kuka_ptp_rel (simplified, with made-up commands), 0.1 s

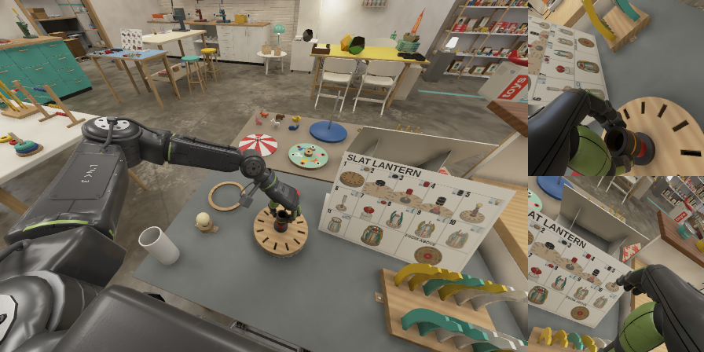R joints -6 101 45 130 91 -93 59, 350 -343 1195, 1 0 -100, 97 -25 1, 96, tips 15 -12 123, 21 106 124, 4 106 125, -13 107 122, -28 104 102. L joints 91 39 -111 106 106 -38 -35, 411 53 908, 2 1 -100, -1 100 1, 30, tips 16 -20 124, 24 -64 126, 6 -65 125, -10 -43 55, -22 -42 51. Torso joints 445. Base. Head 17 46. Camera 98 22 1416, 67 21 -72, 30 -96 0

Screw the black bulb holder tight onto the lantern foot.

R: PTP_REL {A1 -0.02, A2 -0.13, A3 -0.05, A4 0.11, A5 -0.12, A6 0.00, A7 0.02}
L: PTP_REL {A1 -1.67, A2 -2.21, A3 2.47, A4 -4.19, A5 4.25, A6 -6.99, A7 -11.11}
L: GRIP(14.8)
